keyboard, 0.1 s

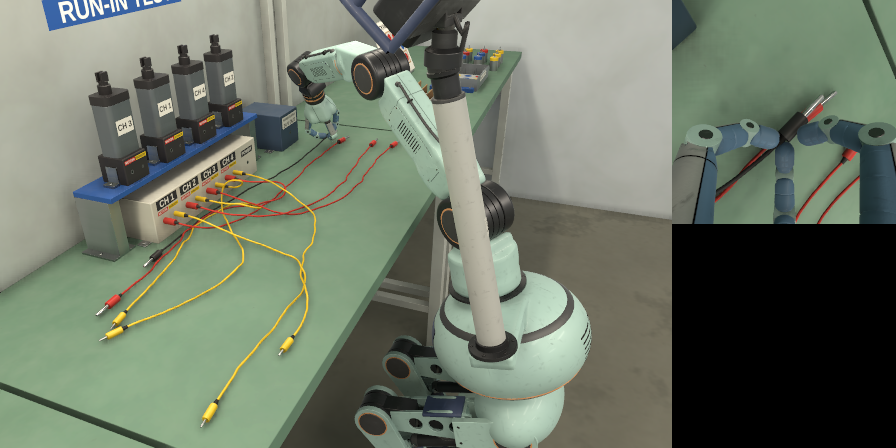R -35 599 1651, 23 90 36, 97 -20 -13, 13, tips 0 -14 132, 19 11 131, -6 4 131. Base. Camera 631, -1 48 88, 100 3 0

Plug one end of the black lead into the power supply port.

> r1 x1 thumb 0 1 0
